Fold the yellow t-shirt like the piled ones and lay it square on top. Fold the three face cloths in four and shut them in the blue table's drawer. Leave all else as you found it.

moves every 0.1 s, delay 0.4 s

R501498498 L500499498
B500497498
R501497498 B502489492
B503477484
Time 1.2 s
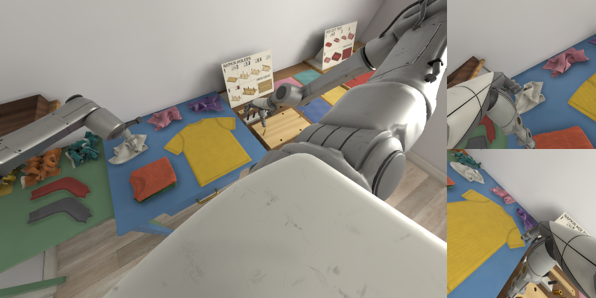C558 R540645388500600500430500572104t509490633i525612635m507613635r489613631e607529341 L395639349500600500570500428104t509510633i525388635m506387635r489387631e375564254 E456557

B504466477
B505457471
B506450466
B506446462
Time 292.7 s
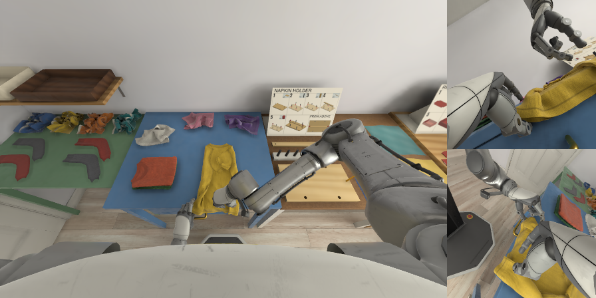C555 R505673296526596501404526503013t515530634i517571635m507547580r489543571e594588320 L463688300514557581500582442037t512487634i516414635m507453580r490457571e430629180 E500554

R513497495507513509500t500498500i500502500e532522457 L500497498t500498500i500504499
R514498494507513509500t500498500i500502500 Li500501500
R515498494507514509500 L500498499
R516499493507514508500t500498500i500502500 L499498499t500495500i500504500m500500499r500500499
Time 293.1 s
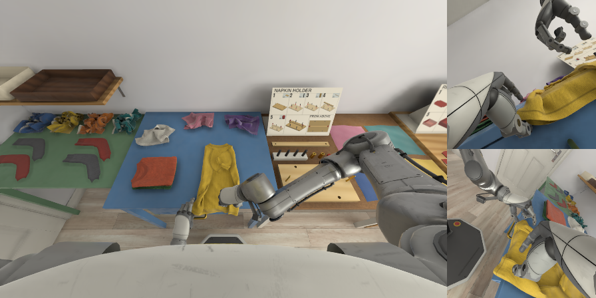C555 R508669295512599504401511513019t515526634i517575635m507547580r489543571e609592310 L463687300514557581500582442037t512487634i516415636m507453580r489457571e431628179 E500554

R518499493507513508500 L499498499t500499500i500500499m500500499r500500499
R516500493506511507500 Lt500499500i500502500m500499500
R509501495503507504500 L500499499t500499500i500498500m500500501r500500501
Lt500499500r500500501
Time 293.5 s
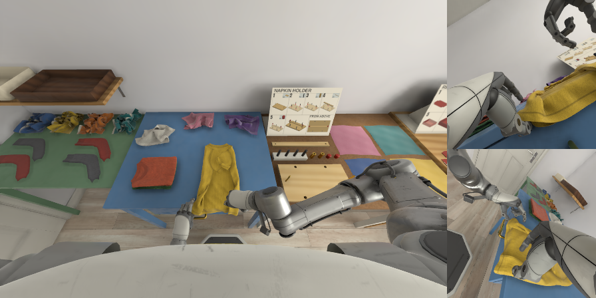C555 R513668294500599512405496532022t514524634i517577635m507547580r489543571e622601291 L463686300514557581500582442034t513485634i516416636m507453580r489457572e431628178 E500554

R499500500501500500500
hold
hold
L499499498t500498500i500502500
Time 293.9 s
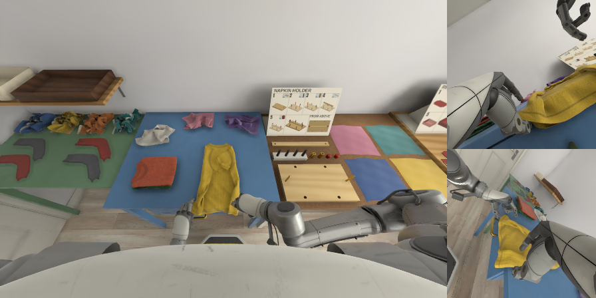C554 R519667292493598519412485545024t514523634i517579635m507547580r489543571e630605274 L463685300514557581500582443032t513483634i516418635m507453580r489457571e430628179 E500554

L499499497t500497500i500503500m500500499r500500499
Lt501491499i501509499m500500497r500500497
L499499498t500498500i500502500m500500499r500500499
L499499498t501497500i500503500m500500501r500500501
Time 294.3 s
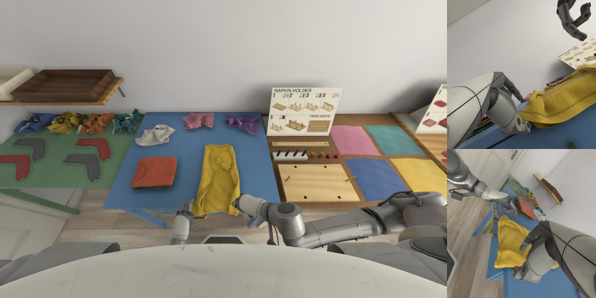C555 R519667292493598520412485545024t514523634i517579635m506547580r489543571e630605273 L463685300514557581500582442031t513482634i516417635m507453581r489457572e431628178 E500554

L499500497t500498500i500502500m500500501r500500501
Lt500492499i500508499m500500498r500500498
L499500498500499500500t500499500i499501500m500500501r500500501
L498499498t500498501i499502501m500500501r500500501
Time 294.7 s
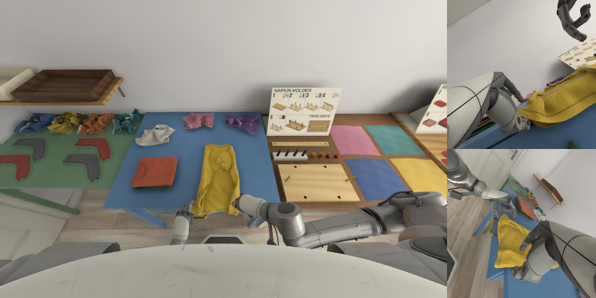C555 R519667292493598520412485545024t514523634i517579635m506547580r489543571e630605273 L463685299514557581500582442022t514476634i517423635m507453578r489457570e430627178 E500554

L499499497t499500500i500500501
Lt500493499i501508499m500499499r500500498
L499500498t500498500i500502500m500500501r500500501
L499500498t501497501i500504500m500500501r500500501
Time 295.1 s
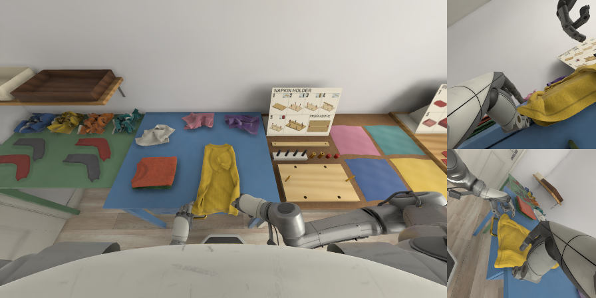C555 R519667292493598520412485545024t514523634i517579635m506547580r489543571e630605273 L463685298514557581501582442016t515472633i517427635m507453578r489457570e431627177 E500554

L499500497t500498501i499503501m500500501r500500501
L499500497t501496500i500505500
Lt501495500i500506500
L499500498t501495500
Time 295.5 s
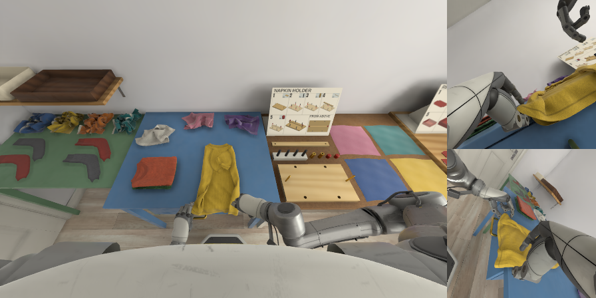C555 R519667292493598520412485545024t514523634i517579635m506547580r489543571e630605273 L463685298513557581501582442012t515469634i517430635m507453579r489457570e431627177 E500554

L499500497t501495500i501505500
L499501497t501495500
L499501498t500494498i501507498m500500499r500500499
L499501498t501488496i502513495m500500497r500500497
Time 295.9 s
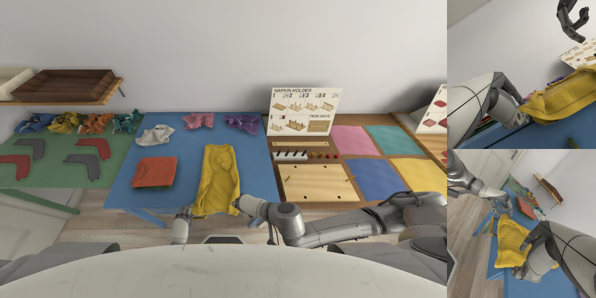C555 R519667292493598520412485545024t514523634i517579635m506547580r489543571e630605273 L463685297513557581501582442007t516467634i517434636m507453580r489457571e430626176 E500554

Lt502484494i503518493m500500496
Lt501486495r500500497
Lt501487495m500500497r500500497
Lt501487495i502514494m500500497r500500497
